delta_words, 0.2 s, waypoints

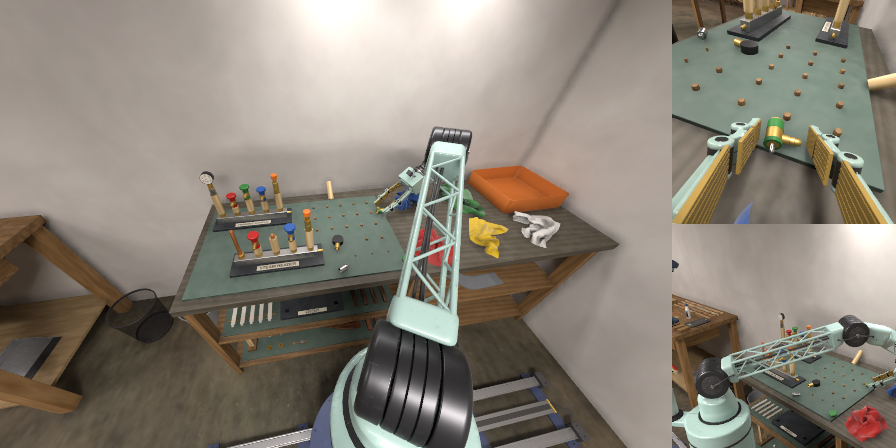R 250 722 966, -75 57 -32, -39 0 92, 70. Base. Head -45 41. Camera 766, 0 66 75, 100 0 0

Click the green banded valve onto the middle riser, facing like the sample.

R left 2 down 2 tipaway 0 B500500500
